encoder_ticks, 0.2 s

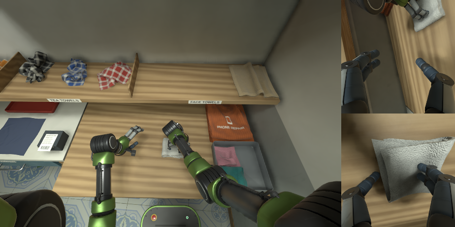R joints -27 19 57 -29 -92 -60, 511 -45 23, 0 13 -99, 1 99 13, 82, tips 0 -50 145, 12 49 147, -12 49 147. L joints 8 -14 121 12 -94 -40, 485 174 224, 69 -48 -54, -44 31 -84, 78, tips 0 48 146, 12 -47 147, -12 -47 147. Torso joints 773. Base. Head 0 54. Camera 105 1 968, 58 0 -81, 0 -100 0
1744,2266,2695,1723,1001,1371,82,0,-50,145,12,49,147,-12,49,147,2136,1886,3426,2180,981,1589,78,0,48,146,12,-47,147,-12,-47,147,773,0,0,2048,2047,2668

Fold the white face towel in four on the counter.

1742,2270,2686,1728,1007,1375,72,0,-45,145,12,44,147,-12,44,147,2136,1886,3426,2180,981,1589,79,0,48,146,12,-47,147,-12,-47,147,772,0,0,2048,2048,2668
